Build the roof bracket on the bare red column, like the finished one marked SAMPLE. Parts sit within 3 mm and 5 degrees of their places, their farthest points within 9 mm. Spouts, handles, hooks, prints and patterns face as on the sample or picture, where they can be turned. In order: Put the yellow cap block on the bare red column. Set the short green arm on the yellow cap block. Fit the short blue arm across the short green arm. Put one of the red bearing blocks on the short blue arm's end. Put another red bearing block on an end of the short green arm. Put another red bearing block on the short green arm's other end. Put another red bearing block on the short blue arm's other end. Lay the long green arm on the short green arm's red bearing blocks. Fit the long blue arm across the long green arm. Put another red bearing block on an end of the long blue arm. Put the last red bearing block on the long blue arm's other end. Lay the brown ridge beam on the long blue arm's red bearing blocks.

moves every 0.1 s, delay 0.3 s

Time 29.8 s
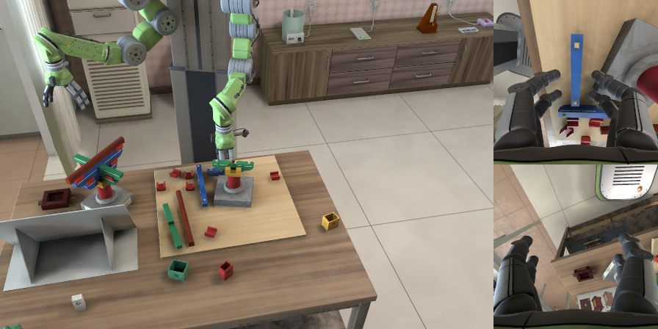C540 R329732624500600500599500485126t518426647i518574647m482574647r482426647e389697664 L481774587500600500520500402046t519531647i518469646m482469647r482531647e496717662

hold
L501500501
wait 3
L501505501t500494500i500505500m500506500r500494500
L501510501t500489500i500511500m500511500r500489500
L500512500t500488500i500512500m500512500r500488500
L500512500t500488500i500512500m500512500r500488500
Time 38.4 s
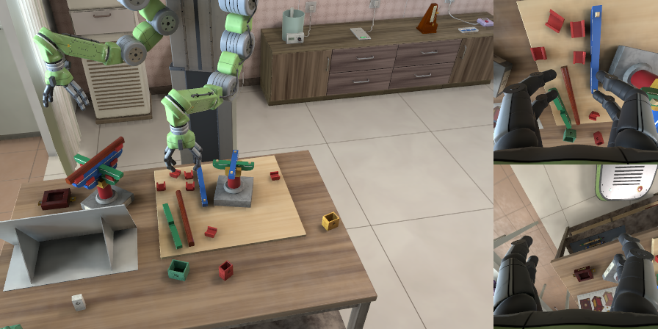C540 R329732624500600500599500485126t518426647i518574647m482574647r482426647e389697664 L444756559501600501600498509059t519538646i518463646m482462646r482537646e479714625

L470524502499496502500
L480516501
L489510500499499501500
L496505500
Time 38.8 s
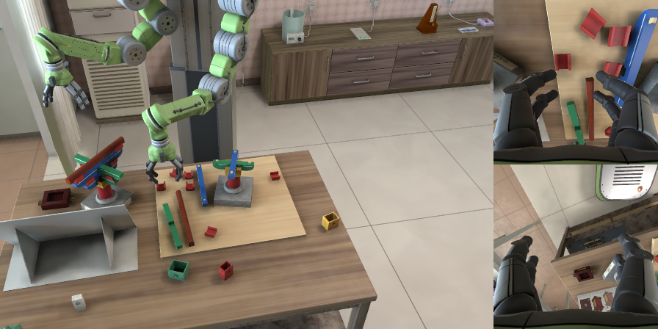C540 R329732624500600500599500485126t518426647i518574647m482574647r482426647e389697664 L427770560501600501599499516059t519538646i518463646m482462646r482537646e472715623

L500502501500499501500
hold
hold
hold
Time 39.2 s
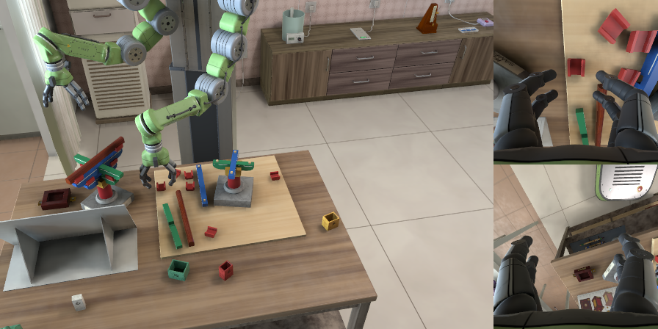C540 R329732624500600500599500485126t518426647i518574647m482574647r482426647e389697664 L422774560501600500598499518059t519538646i518463646m482462646r482537646e469715621

L501507500t500497500i500502500m500503500r500497500
L501514500t500492500i500508500m500508500r500492500
L501517501t500488500i500512500m500512500r500488500
L501517501t500488500i500511500m500512500r500488500
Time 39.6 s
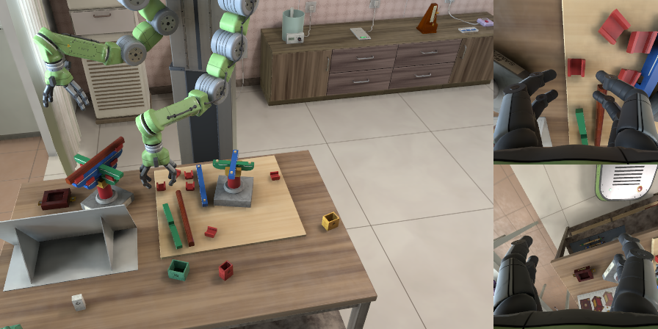C540 R329732624500600500599500485126t518426647i518574647m482574647r482426647e389697664 L422774560500600500598500518059t519538646i518463646m482462646r482537646e469715621

L502513501t500493500m500508500r500493500
L502508501t500493498i500510498m500510498r500490498
Lt500499500i500501500m500501500r500499500
Lt500499500i500501500m500501500r500499500
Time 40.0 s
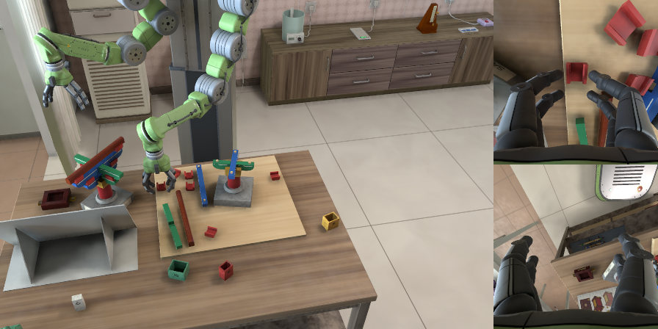C540 R329732624500600500599500485126t518426647i518574647m482574647r482426647e389697664 L422782560500600501598499519036t519525646i518474646m482474646r482526646e469715621

Lt500492498i500511497m500510497r500490497
Lt500484494i500522492m500522492r500478492
Lt500482493i500526490m500524490r500476490
Lt500483494i500524491m500515494r500485494
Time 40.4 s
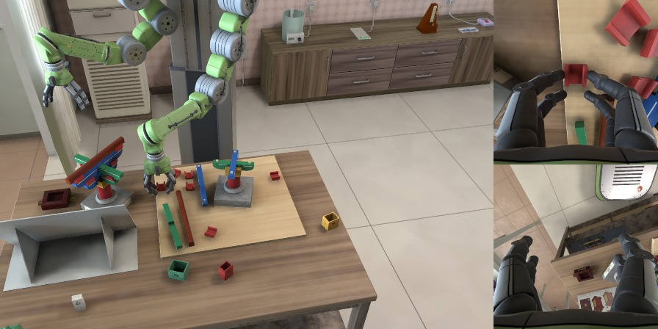C540 R329732624500600500599500485126t518426647i518574647m482574647r482426647e389697664 L423783560500600500598500518031t519523646i518476646m482478646r482522646e469715621

Lt500486496i500520494m500503500r500497500
Lt500489497i500515495m500499501r500501501
L501498500t500493498i500511497m500495502r500505502
L503493500t500495499i500508498m500493503r500507503
L507485499t500496499i500506499m500492503r500508503
L517477496500502500500t500497499i500504499m500493503r500508503
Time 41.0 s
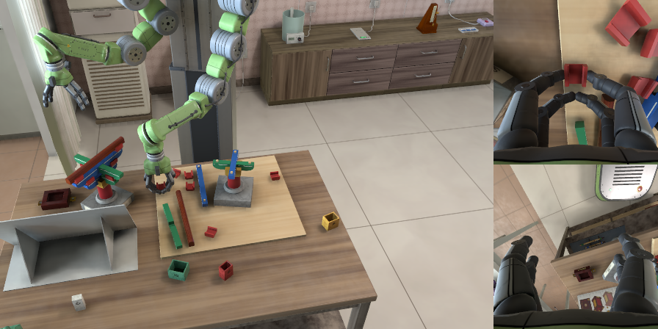C540 R329732624500600500599500485126t518426647i518574647m482574647r482426647e389697664 L423783560500600500598500518027t519521646i518478646m482493641r482507641e469715621

L527471492500504500500i500503499m500494502r500506502
L536468489500504500500t500498499i500503499m500495501r500505501
L540467488500504500500
L542467488500505499500t500497499i500505499m500500499r500500499
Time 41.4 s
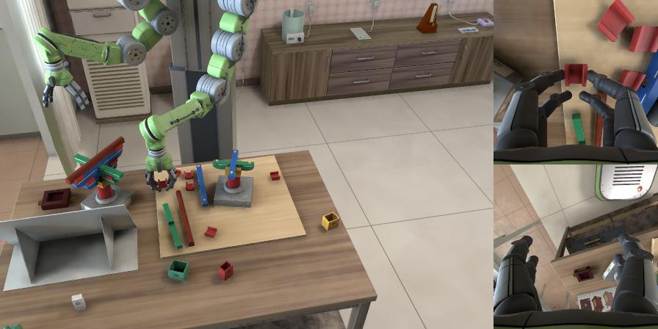C540 R329732624500600500599500485126t518426647i518574647m482574647r482426647e389697664 L426777559500600500598500517028t519522647i518478646m482486645r482515645e471716622

L542467488500505499500t500494499i500509498m500505499r500495499
L542467487500505499500t500492498i500512497m500508498r500492498
L542468487501505499500t500491497i500512496m500508498r500492498
L543470487501505499500t500492498i500510497m500503499r500497499
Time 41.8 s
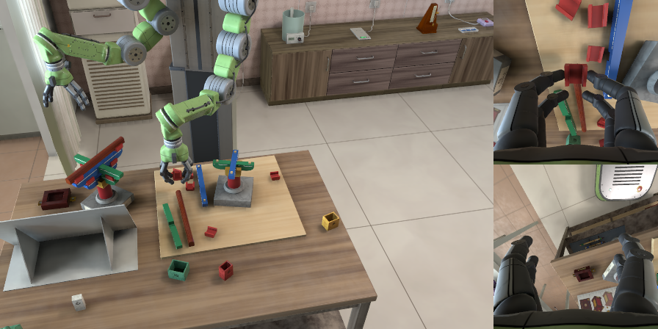C540 R329732624500600500599500485126t518426647i518574647m482574647r482426647e389697664 L442763554500600500599500511029t519522646i518477646m482481645r482519645e477716621

L545472486500505499500t500495499i500507498m500498501r500502501
L547477486500506499500t500496499i500505499m500495502r500505502
L548482486500506499500t500497499i500504499m500494502r500506502
L545487487500505499500t500497499i500503499m500495501r500505501
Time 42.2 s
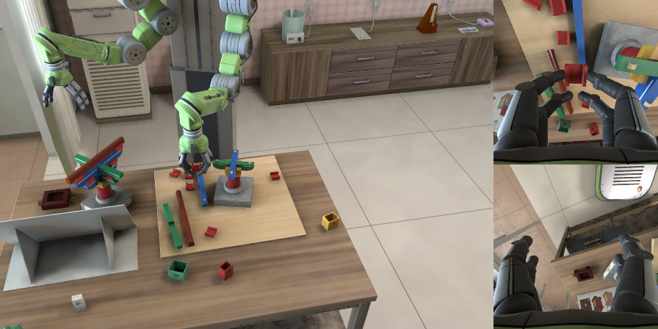C540 R329732624500600500599500485126t518426647i518574647m482574647r482426647e389697664 L460749548500600500600500503027t519521646i518478646m482489643r482511643e483711618

L539493489500504500500t500498499i500502499m500496501r500504501
L526498492500503500500m500497501r500503501
L514501496500502499500
L506502499t500496499i500506499m500502499r500498499
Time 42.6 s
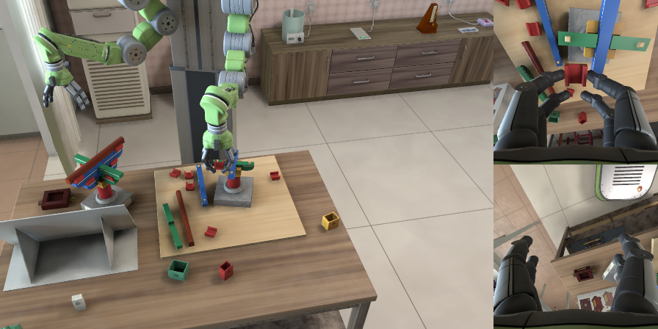C540 R329732624500600500599500485126t518426647i518574647m482574647r482426647e389697664 L480741542500600500600500495029t519522647i518477647m482483645r482517645e489706613

L502501501i500508498m500504498r500496498
L500500501t500495499
Lm500503499r500497499
hold
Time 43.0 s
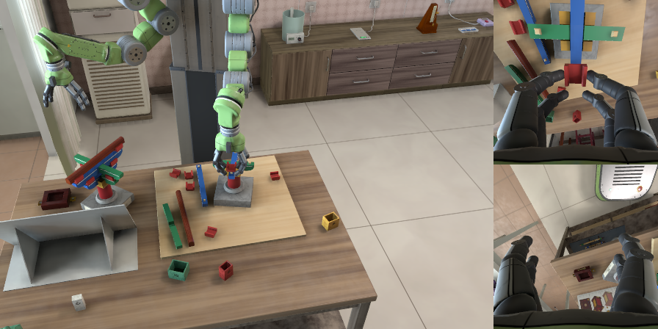C540 R329732624500600500599500485126t518426647i518574647m482574647r482426647e389697664 L488742539500600500600500491029t519522646i518477646m482481646r482519646e492705611

Lm500500501r500500501
Lt500496499i500505499m500498501r500502501
L500502501
L500504502t500497499i500504499m500497500r500503500
L500505501i500503500m500497501r500503501
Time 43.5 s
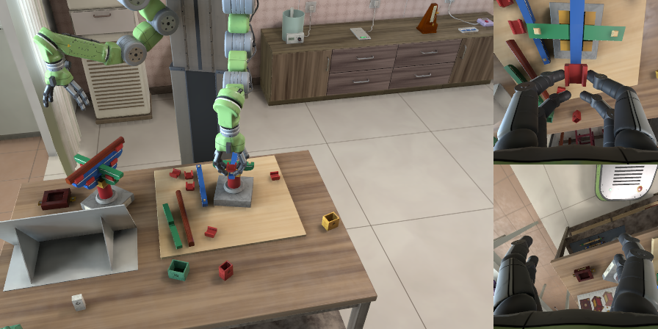C540 R329732624500600500599500485126t518426647i518574647m482574647r482426647e389697664 L488742539501600500600499491028t519522647i518478646m482485645r482515645e492705611

L500505501500501500500t500498500e500500500
L500503501t500497499i500504499m500500501r500500501e500498500
Li500506498m500501500r500499500e500499499
Li500504499m500501500
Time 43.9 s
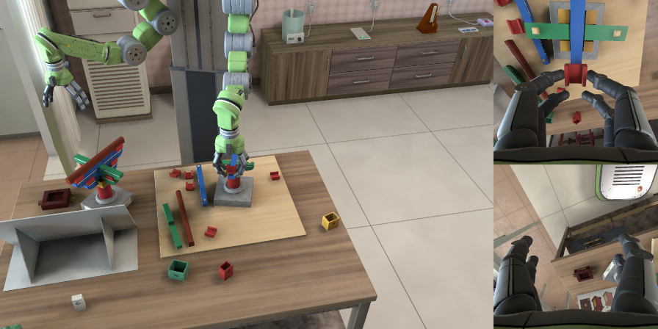C540 R329732624500600500599500485126t518426647i518574647m482574647r482426647e389697664 L488744539501600500600499491029t519522647i518477647m482482646r482518646e492706612

Lt500498499i500503499m500499500r500501500
hold
hold
Lt500499500i500502500
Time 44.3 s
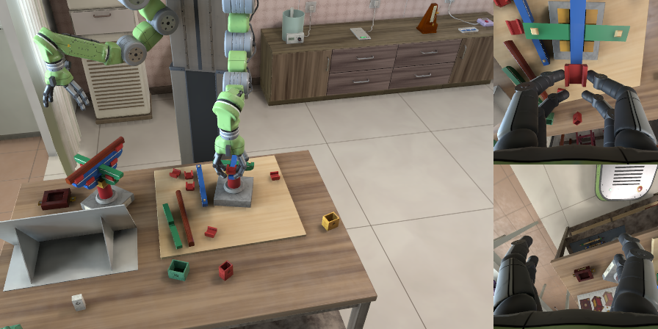C540 R329732624500600500599500485126t518426647i518574647m482574647r482426647e389697664 L488744539501600500600499491029t519522647i518477647m482482646r482519646e492706612

L501499501t500500501i500501500m500501500r500499500
Lt500501500i500499500m500499500r500501500
L500498501t500502500i500498500
L500493501t500502500i500497500m500497500r500503500
L499486502t500503500i500497500m500497500r500503500
L494476507500501500500t500507500i500493500m500490500r500510500
L486472514500502500500i500495499
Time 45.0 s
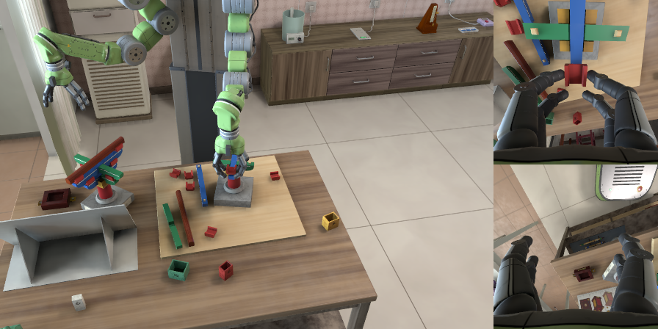C540 R329732624500600500599500485126t518426647i518574647m482574647r482426647e389697664 L488744539501600500600499491032t519523647i518476647m482481646r482520646e492706612

L476485524500504500500m500492500r500508500
L467503531501506500500i500499500
L464514533501507500500
L464518533500507501500
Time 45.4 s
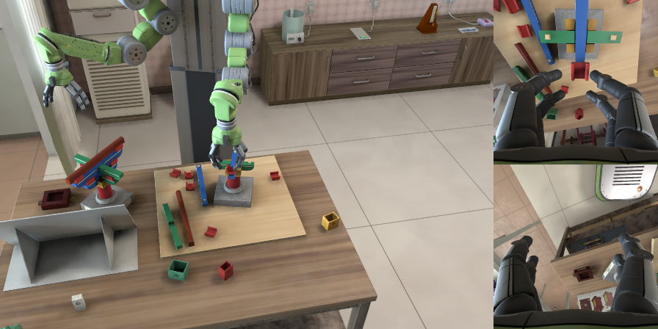C540 R329732624500600500599500485126t518426647i518574647m482574647r482426647e389697664 L485735542501600500599499489044t519530647i518470647m482473646r482527646e491701614

L466521532500506501500
L467523531501506501500
L468526530501506501500
L469528529500505501500
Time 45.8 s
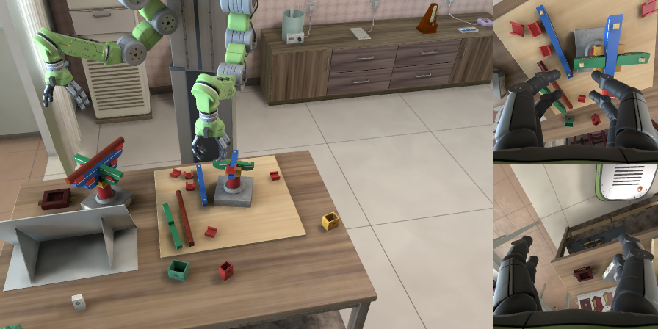C540 R329732624500600500599500485126t518426647i518574647m482574647r482426647e389697664 L469740555501600499598499479046t519531647i518469647m482469646r482531646e487705625

L471530528500505500500
L471532527500505500500
L471533527500505501500
L472532526500505501500
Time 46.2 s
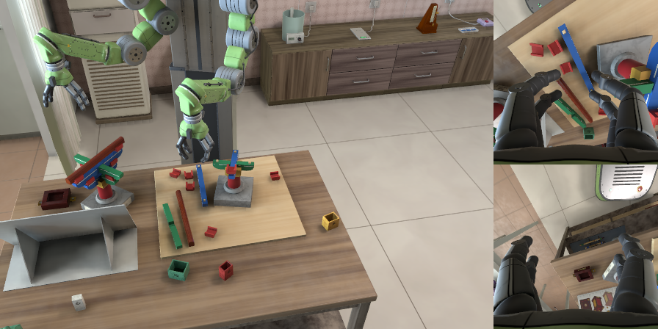C540 R329732624500600500599500485126t518426647i518574647m482574647r482426647e389697664 L455751569500600500596499471046t519531647i518469647m482469646r482531646e485714635

L475528524500505501500
L479524521500504501500
L486516514500503501500
L493509508
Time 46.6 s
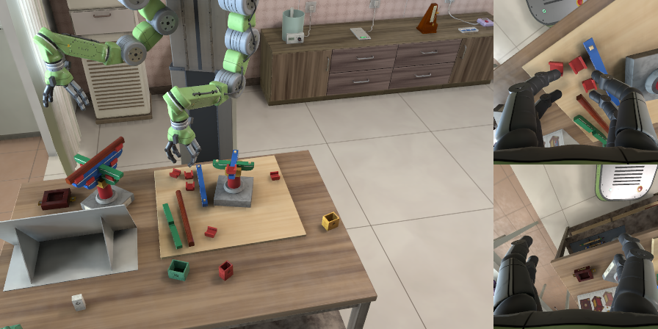C540 R329732624500600500599500485126t518426647i518574647m482574647r482426647e389697664 L442766580501600500593499464046t519531647i518469647m482469646r482531646e485721641

L497504504
L499502503
hold
hold
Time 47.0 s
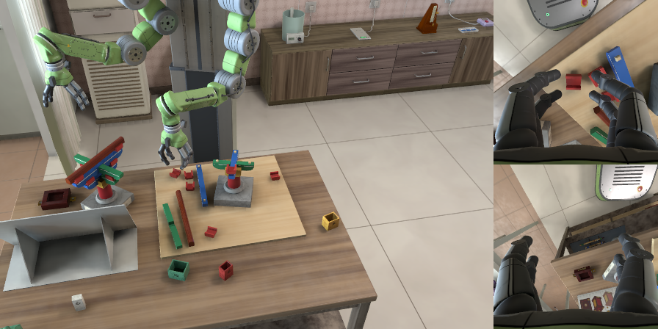C540 R329732624500600500599500485126t518426647i518574647m482574647r482426647e389697664 L435773587501600500591499459046t519531647i518469647m482469646r482531646e485722644

hold
L501515500500500501500t500494500i500505500m500505500r500495500
L501530500m500510500r500490500
L502526501t500494500i500505500m500506500
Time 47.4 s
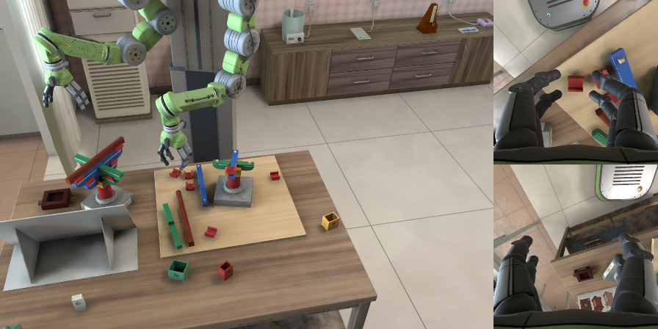C540 R329732624500600500599500485126t518426647i518574647m482574647r482426647e389697664 L434774587500600500591500459046t519531647i518469647m482469646r482531646e485722644

L502514501t500494500i500505500m500505500r500496500
L501505501i500505500m500503500r500497500
Lt500498499i500503499m500503499
Lt500495498i500508498m500509498r500491498
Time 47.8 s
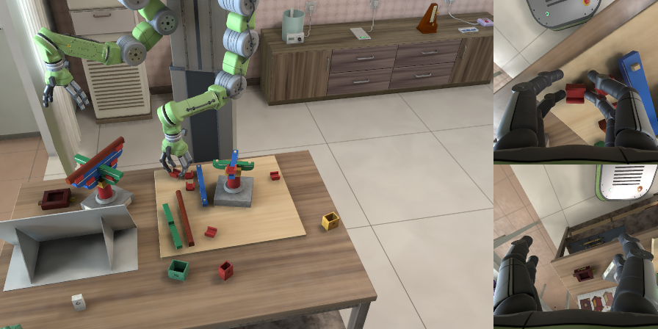C540 R329732624500600500599500485126t518426647i518574647m482574647r482426647e389697664 L434784587500600500591500459035t519525647i518474647m482476646r482523646e486723645

Lt500492497i500511496m500514496r500486496
Lt500494498m500513496
Li500505498m500511496r500488496
L501498500t500506502i500493503m500501500r500499500
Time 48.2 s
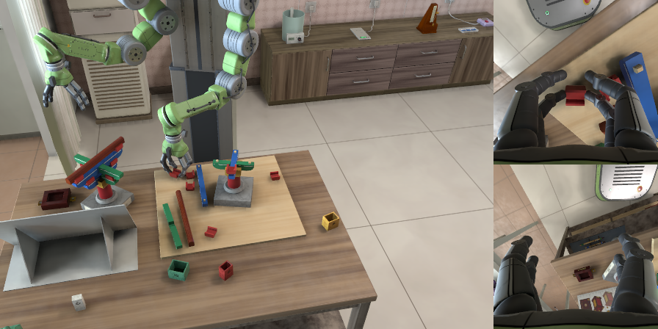C540 R329732624500600500599500485126t518426647i518574647m482574647r482426647e389697664 L434784587500600500591500459023t519519646i518481645m482478646r482522646e486724645

L501492500m500501501
L503484500t500505502m500502501
L511474498500499500500
L520466494501498500500m500504500
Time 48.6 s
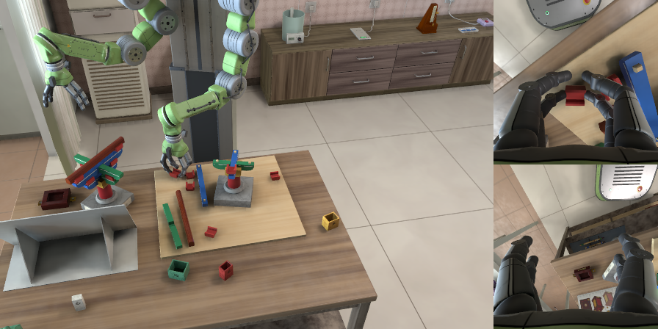C540 R329732624500600500599500485126t518426647i518574647m482574647r482426647e389697664 L434784587500600500591500459018t519518645i518484645m482477646r482522647e486724645

L528463490501496500500m500504499r500497500
L534464488500495499500
L538465487500495499500m500504498
L539466486500495499500m500504498r500496499
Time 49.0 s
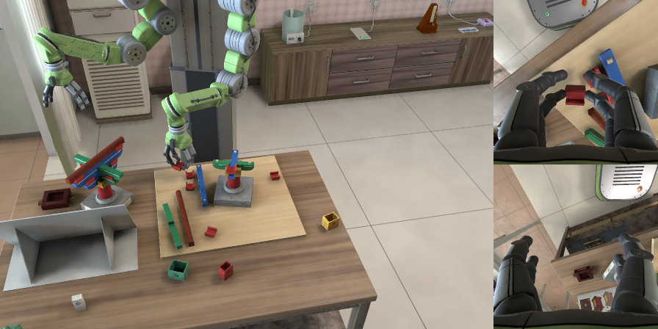C540 R329732624500600500599500485126t518426647i518574647m482574647r482426647e389697664 L440771585499600500592501461025t519521646i518480646m482477648r482523647e487723645

L538466486500495499500m500504498r500495498
L538466486500495499500m500504499
L540467486500494499500m500505499r500495498
L541470486500494499500r500495498
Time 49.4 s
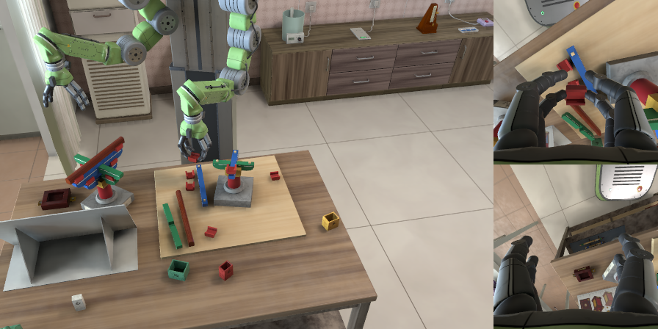C540 R329732624500600500599500485126t518426647i518574647m482574647r482426647e389697664 L456756579499600500595501469025t519521646i518480646m482478647r482523647e489719644

L544478485501494499500r500494499
L548487483500494499500m500506499r500494499
L549494482500494500500
L549498482500493499500
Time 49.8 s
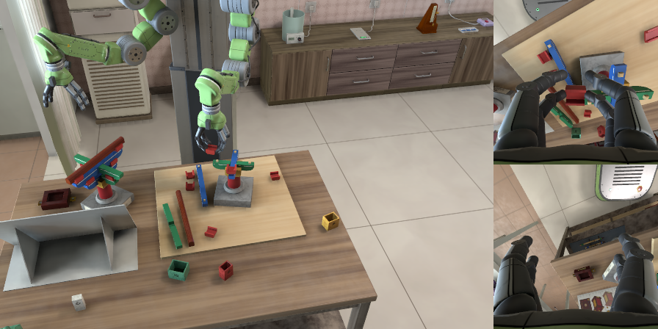C540 R329732624500600500599500485126t518426647i518574647m482574647r482426647e389697664 L474743572499600500597501477025t519521646i518480646m482478647r482522647e491710642

L545500484499494499500m500507498r500493498
L537501487499495499500
L525503492500496499500
L513504497m500507498
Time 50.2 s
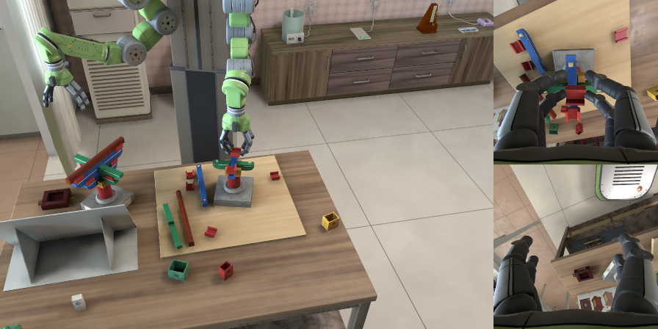C540 R329732624500600500599500485126t518426647i518574647m482574647r482426647e389697664 L495741564499600501599501487025t519521646i518480646m482478647r482522647e494705636

L505503499
L501502500m500508498r500492498
hold
hold
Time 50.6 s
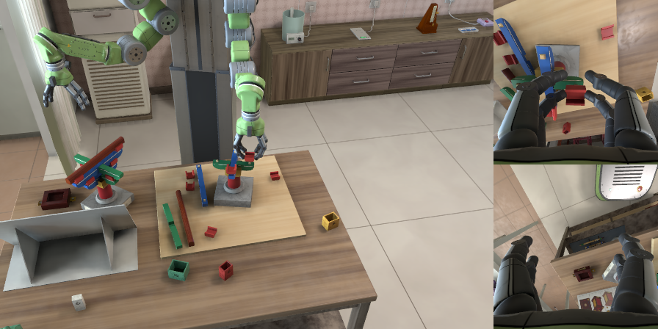C540 R329732624500600500599500485126t518426647i518574647m482574647r482426647e389697664 L504742561499600501600501491025t519521646i518480646m482478647r482522647e497706632

Lm500508497
hold
Lr500491497
L500502502
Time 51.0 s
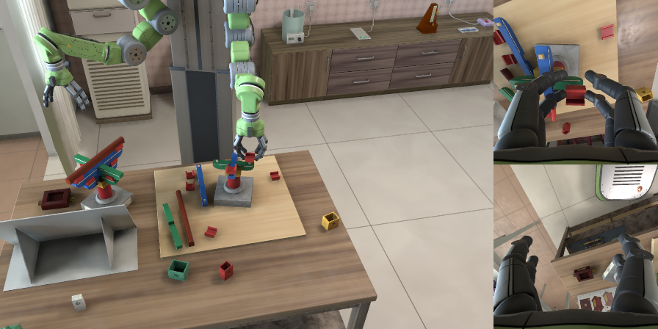C540 R329732624500600500599500485126t518426647i518574647m482574647r482426647e389697664 L504743560500600500600500491025t519521646i518480646m482478647r482522647e497706632

L500505502m500509498
L500506501
L500505500r500491497e500502501
L501503501e500500501
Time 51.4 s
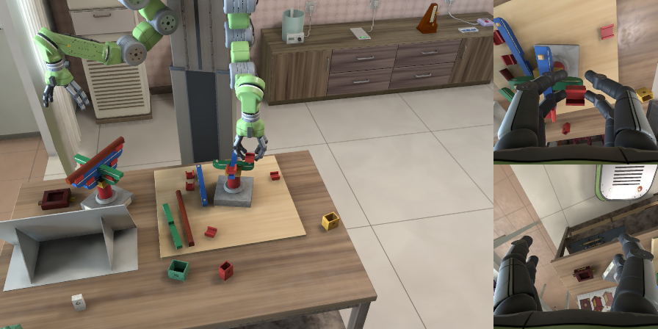C540 R329732624500600500599500485126t518426647i518574647m482574647r482426647e389697664 L504743561500600500600500491025t519521646i518480646m482478646r482522647e497707632

Lm500510497e500500501
L500500501
L500500501r500490497
hold
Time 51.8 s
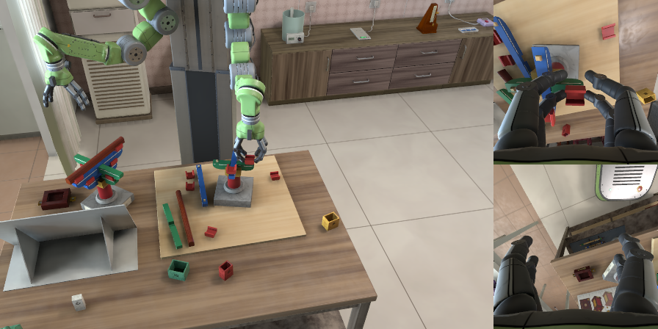C540 R329732624500600500599500485126t518426647i518574647m482574647r482426647e389697664 L504745560500600500600500491025t519521646i518480646m482478647r482522646e497708633

Lm500510497r500490498
Lt500503500i500496500m500507497r500493498
L500499501t500509500i500491500m500501498r500500498
Lt500514500i500486500m500493499r500507499e500496501
Lt500514500i500486500m500488499r500513499
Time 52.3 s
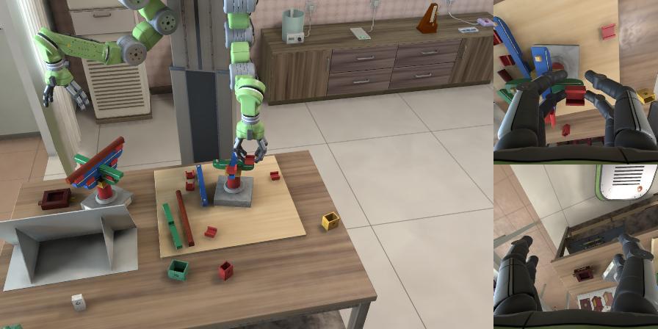C540 R329732624500600500599500485126t518426647i518574647m482574647r482426647e389697664 L504745561500600500600500491025t519521646i518480646m482478647r482522646e497708633

L501498501m500486500r500514500
L501492501m500489501r500510501
L504485501500501500500
L517482503500506500500
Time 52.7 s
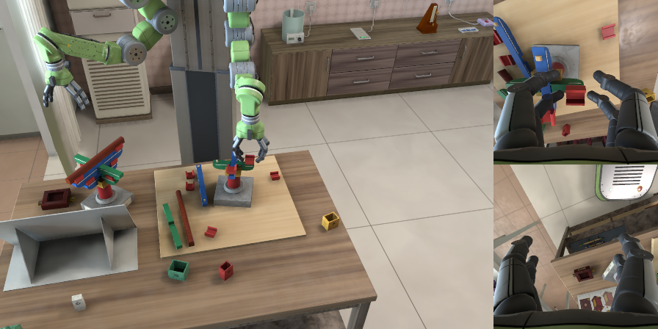C540 R329732624500600500599500485126t518426647i518574647m482574647r482426647e389696664 L504745561500600500600500491054t519536647i518466646m482471645r482530646e497707633

L531482505500512500500r500501500
L540488505500516500500
L545496505500518500500
L547502506500519500500
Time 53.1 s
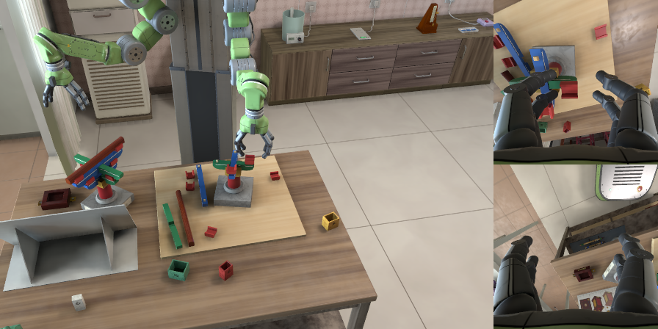C540 R329732624500600500599500485126t518426647i518574647m482574647r482426647e389697664 L509739561500600500599500485059t519538647i518463646m482462646r482537647e497703633

L547503506499519500500
L546503506499519499500
L546504506500519499500
L546504506500519499500
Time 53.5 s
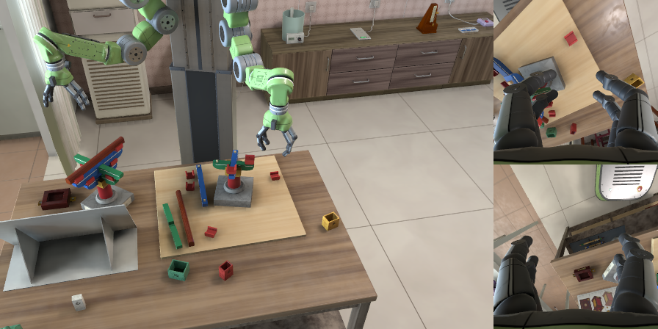C540 R329732624500600500599500485126t518426647i518574647m482574647r482426647e389697664 L529738563499600500591501458059t519538647i518463646m482462646r482538646e502699632

L546504506499519499500
L546504506499519499500
L546504506500519499500
L546504506500519499500
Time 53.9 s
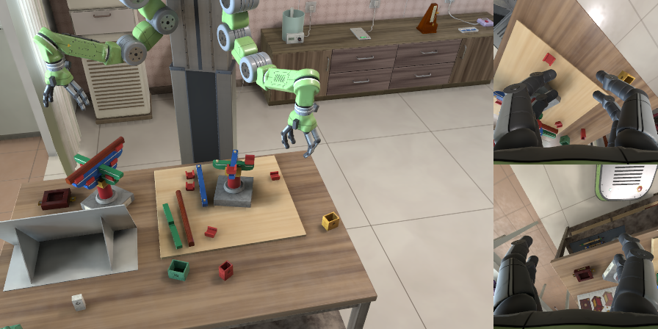C540 R329732624500600500599500485126t518426647i518574647m482574647r482426647e389697664 L549740565499600500575501434059t519538647i518463646m482462646r482538646e509696629

L546503506500519499500
L546503505499519499500
L545503505499518499500
L542503505499517499500
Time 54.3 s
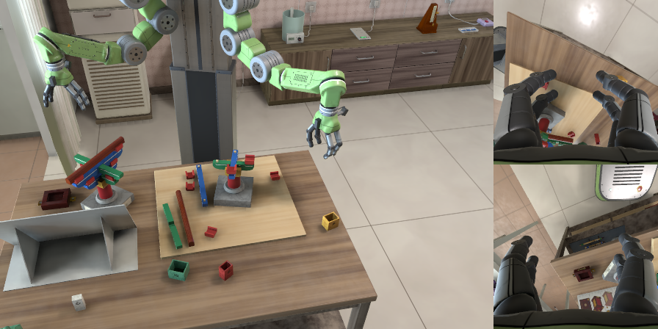C540 R330732624500600500599500485126t518426647i518574647m482574647r482426647e389697664 L570742568499600501552501415059t519538647i518463646m482462646r482538646e519694625

L537503505499516499500
L526502504500511499500
L515500502500506499500
L507499501500503499500
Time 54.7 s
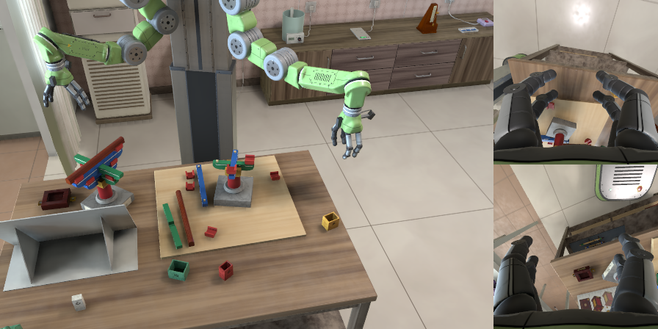C540 R330732624500600500599500485126t518426647i518574647m482574647r482426647e389697664 L589744570499600500527501404059t519538647i518463646m482462646r482538646e531689621

L502499501500502499500
hold
L499499501
hold
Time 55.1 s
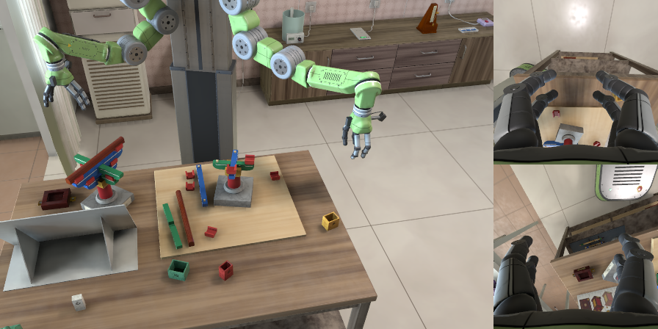C540 R330732624500600500599500485126t518426647i518574647m482574647r482426647e389697664 L596744570499600501518501402059t519538647i518463646m482462646r482538646e537686619

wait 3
L498499501
hold
hold
L499498501
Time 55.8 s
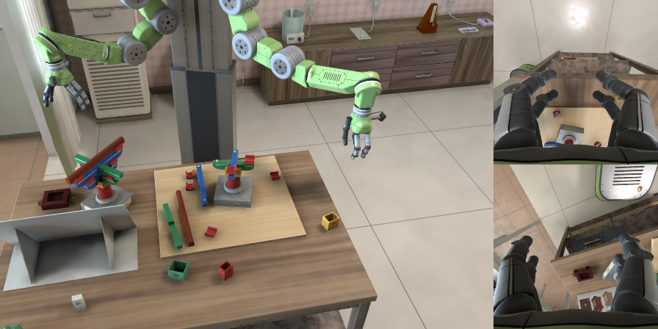C540 R330732624500600500599500485126t518426647i518574647m482574647r482426647e389697664 L596744570500600501518501402059t519538647i518463646m482462646r482538646e537686619

hold
B500499499
B503494492
B507485479
B512474464
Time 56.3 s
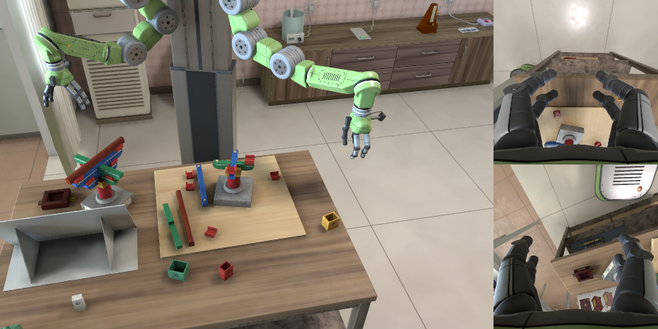C540 R330732624500600500599500485126t518426647i518574647m482574647r482426647e389697664 L595744570500600501518501402059t519538647i518463646m482462646r482538646e537686619

B516464451
B519456441
B521451434
B522448430
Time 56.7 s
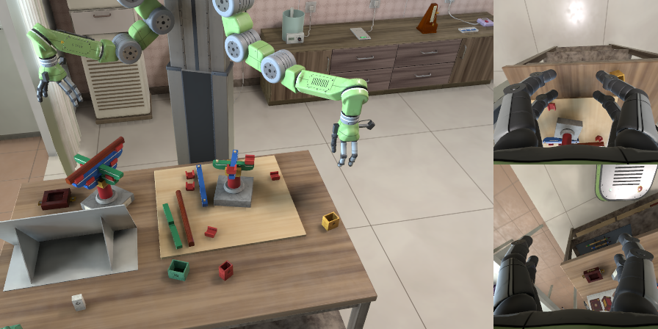C540 R318731632499600500597501477126t518426647i518574647m482574647r482426647e381697666 L579745557499600500510500400059t519538647i518463646m482462646r482538646e526686612

B522447429
B520450431
B518455437
B516462447
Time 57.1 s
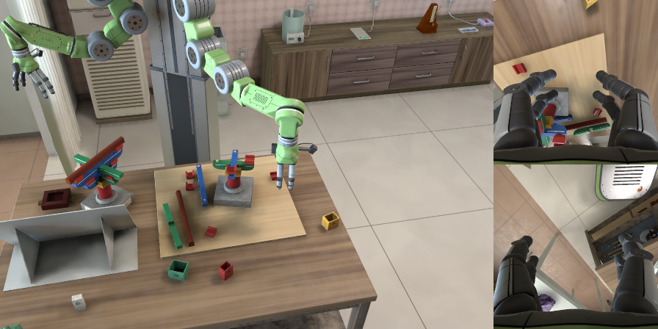C540 R285732654500600501591500458126t518426647i518574647m482574647r482426647e357697674 L525744527500600501489501401059t519538647i518463646m482462646r482538646e488686594

B513470459
B509480473
B504491488
hold
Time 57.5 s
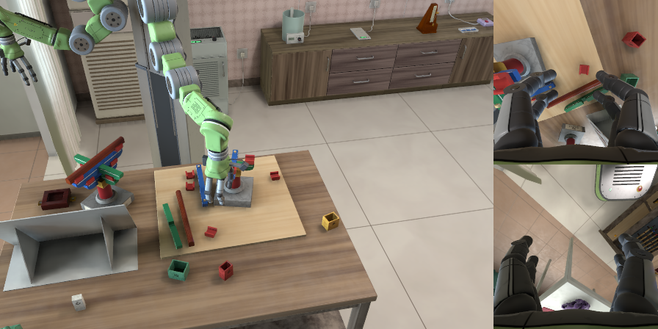C540 R263732680500600500582500442126t518426647i518574647m482574647r482426647e337697688 L476744512500600501472501404059t519538647i518463646m482462646r482538646e450686583

hold
hold
hold
hold
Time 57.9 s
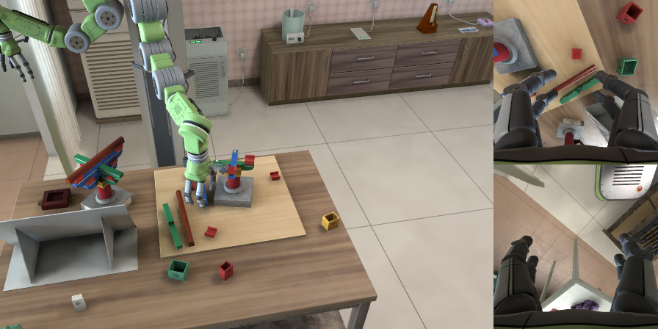C540 R259732685500600500580500439126t518426647i518574647m482574647r482426647e332696692 L467744510500600501468501405059t519538647i518463646m482462646r482538646e439686581

hold
hold
hold
hold
